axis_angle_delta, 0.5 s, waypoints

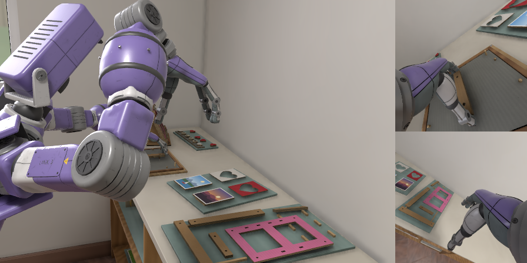R 425 -258 446, 0 0 -100, 100 0 0, 96, tips 15 -12 123, 21 106 124, 4 106 125, -13 107 122. L 570 610 32, 6 -3 -100, -100 -3 -5, 96, tips 15 24 116, 21 -114 119, 4 -114 121, -13 -109 121. Base. Camera 157 -1030 661, 34 89 -29, 94 -35 4

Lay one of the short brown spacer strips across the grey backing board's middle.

right position: 0.0 0.0 0.0
left position: -0.1 -0.1 0.0; rotation: -0.23 -0.97 0.05 0.8; thumb: 0.1 -0.1 0.0; index: 0.0 0.1 0.0; middle: 0.0 0.1 0.0; ring: 0.0 -0.1 -0.1
base: 0.0 0.0 0.0
